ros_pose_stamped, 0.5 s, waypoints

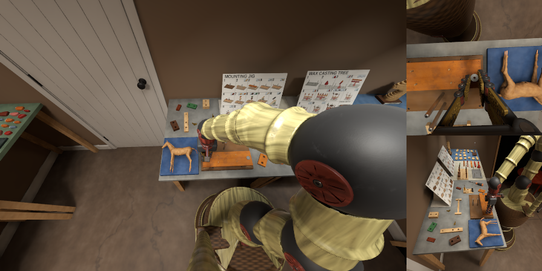R 339 174 85, 0 0 -100, -3 100 0, 19. Base. Head 0 58. Camera 42 193 802, 52 0 -85, 0 -100 0
pose: {position: {x: 0.3389, y: 0.1741, z: 0.0847}, orientation: {x: 0.017, y: -1.000, z: -0.002, w: 0.001}}
gripper: {position: 0.0192}
base: {forward: 0.0000, left: 0.0000, turn_left: 0.000}
head: {pan: -0.003, tilt: 1.020}

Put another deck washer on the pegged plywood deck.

pose: {position: {x: 0.3381, y: 0.1731, z: 0.0724}, orientation: {x: 0.017, y: -1.000, z: -0.002, w: 0.002}}
gripper: {position: 0.0133}
base: {forward: 0.0000, left: 0.0001, turn_left: 0.000}
